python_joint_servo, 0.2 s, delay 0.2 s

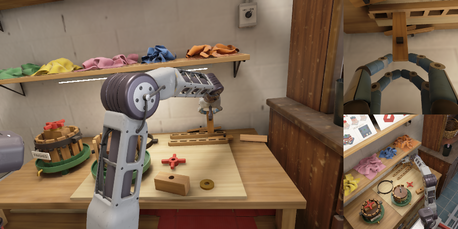R joints 33 15 90 47 37 -151, 912 -288 161, 80 -1 -59, 2 100 1, 26, tips 18 -21 147, 18 21 146, -18 6 142, -18 -6 141. Torso joints 14. Base. Camera -54 -240 458, 94 14 -31, 11 -99 -11
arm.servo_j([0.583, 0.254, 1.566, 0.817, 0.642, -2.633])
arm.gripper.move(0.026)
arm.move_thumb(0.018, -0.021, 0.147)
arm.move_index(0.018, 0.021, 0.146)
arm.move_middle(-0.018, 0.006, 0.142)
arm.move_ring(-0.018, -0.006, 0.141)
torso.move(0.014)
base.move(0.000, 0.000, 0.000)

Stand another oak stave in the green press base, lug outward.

arm.servo_j([0.540, 0.127, 1.616, 0.401, 0.670, -1.946])
arm.gripper.move(0.011)
arm.move_thumb(0.018, -0.003, 0.140)
arm.move_index(0.018, -0.003, 0.137)
arm.move_middle(-0.018, -0.002, 0.138)
arm.move_ring(-0.018, 0.002, 0.137)
